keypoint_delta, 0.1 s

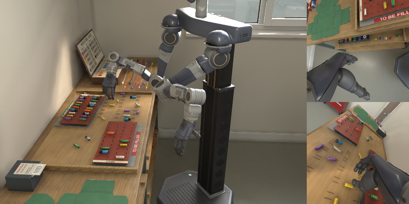R -258 875 1841, 1 100 0, -19 0 -98, 21, tips 15 29 124, 24 65 125, 6 65 125, -10 40 66, -22 39 60. L 148 831 1250, 37 91 20, 80 -42 43, 96, tips 15 12 123, 21 -106 124, 4 -106 125, -13 -107 122, -28 -104 102. Base. Camera 965, 0 44 90, 100 1 0

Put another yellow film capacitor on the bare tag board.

R486524517500499505500500496t500500500i500500500m500500500r500500499l500500500 L500500500 B500500500
